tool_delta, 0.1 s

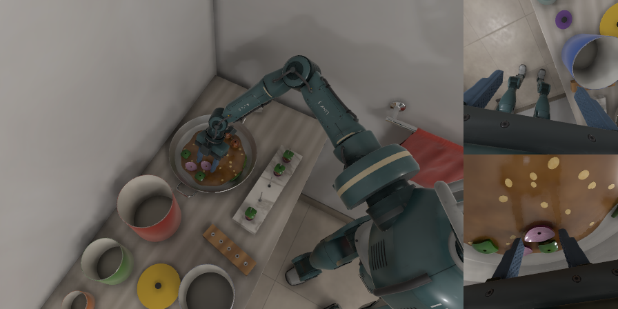R -87 1055 505, -25 91 -32, 79 1 -61, 54. L 27 780 -73, 0 100 0, -42 0 91, 110. Base. Camera 1083, 0 89 46, 100 -1 0

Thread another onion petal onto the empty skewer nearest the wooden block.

R502500505500500500500 L500500500 B500500500
